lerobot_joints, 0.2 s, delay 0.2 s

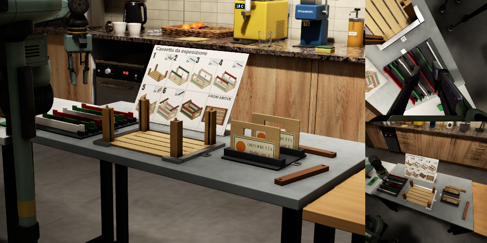R joints -89 112 69 110 62 100 92, 590 190 180, 0 0 -100, -86 51 0, 26. Torso joints 590. Base. Camera -775 -1318 522, 77 60 -24, 62 -79 1
{"j1.pos": -88.7, "j2.pos": 111.6, "j3.pos": 69.2, "j4.pos": 110.4, "j5.pos": 62.0, "j6.pos": 100.4, "j7.pos": 92.3, "grip.pos": 22, "t1.pos": 589.7, "forward.pos": 0.0, "left.pos": 0.0, "turn_left.pos": 0.0}

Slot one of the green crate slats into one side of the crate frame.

{"j1.pos": -90.4, "j2.pos": 111.4, "j3.pos": 72.8, "j4.pos": 106.3, "j5.pos": 64.5, "j6.pos": 99.5, "j7.pos": 81.4, "grip.pos": 22, "t1.pos": 589.6, "forward.pos": 0.1, "left.pos": -0.3, "turn_left.pos": 0.0}
